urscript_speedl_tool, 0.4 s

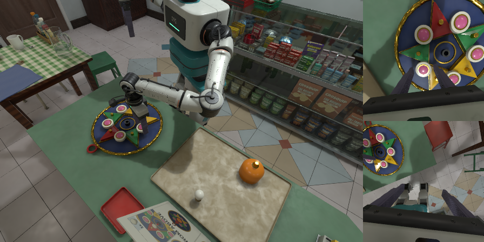R -260 410 947, 0 100 0, -34 0 94, 128. L -186 688 536, 0 100 0, -60 0 80, 66. Base. Camera 731, 0 77 64, 100 -1 0

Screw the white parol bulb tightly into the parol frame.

speedl(in_tool([0.000, 0.000, 0.000, 0.00, 0.00, 0.00]), a=5) # right
rq_move(0) # right
speedl(in_tool([0.000, -0.008, -0.065, -0.01, -0.01, 0.00]), a=5) # left
rq_move(129) # left
set_base([0.000, 0.000, 0.000])
